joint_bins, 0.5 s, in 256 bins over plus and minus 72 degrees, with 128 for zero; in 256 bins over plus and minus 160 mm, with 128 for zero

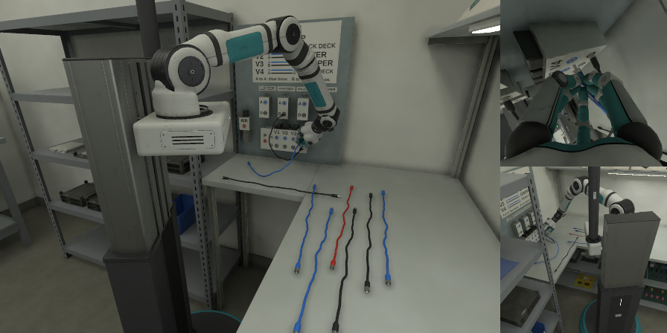R joints -38 69 72 73 52 105, 484 568 142, -30 72 -62, -63 -64 -45, 10, tips 0 -13 147, 12 -4 147, 8 10 147, -8 10 147, -12 -4 147. Torso joints 895. Base. Camera 224 -713 530, 1 93 -37, 100 -2 -2

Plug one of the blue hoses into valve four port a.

127 129 123 122 127 138 0 128 128 128 128 128 128 127 128 128 130 128 128 128 128 128 128 128 128 128
